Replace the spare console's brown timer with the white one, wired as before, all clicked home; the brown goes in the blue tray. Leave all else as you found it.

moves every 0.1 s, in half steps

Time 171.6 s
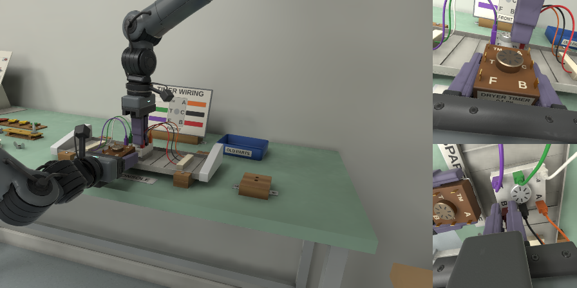C517 R451563446500600500526500597011e506457414 L444569435526507596597500474062e377511355

R500502500500500500510
R500500500500500500505
hold
hold
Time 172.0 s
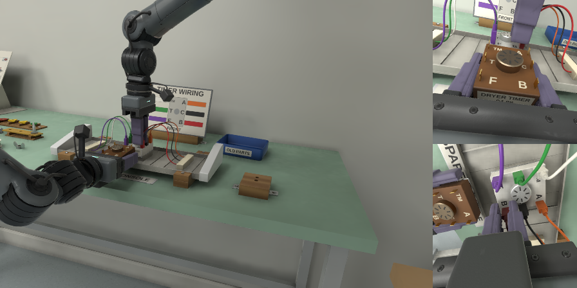C517 R451563446500600500526500597020e506457414 L443569435526507596597500474062e377511355

R498498500
R492490503
R484482504
R480478505
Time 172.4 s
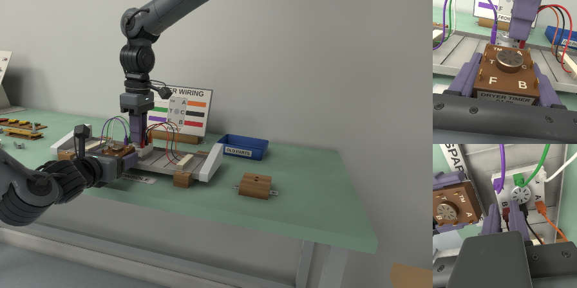C517 R450561446500600500526500597016e505456414 L443569435526507596597500474062e377511355

R480478505
R488476504 L499496496494500501500
R496472501 L497490490484500504500
R500454500 L494482485473500508500
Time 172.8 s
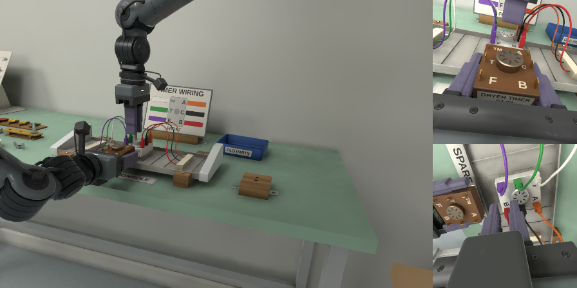C517 R447556447500600500526499597016e504454415 L443568434525513596597500475062e372511356

R504436499500498500540 L491472479461500509500
R520428499501486496540 L488456488457498510500
R538430497507470489540e526432513 L486442504457498510500
R560444494512456482540e528422510 L485430526461496508500
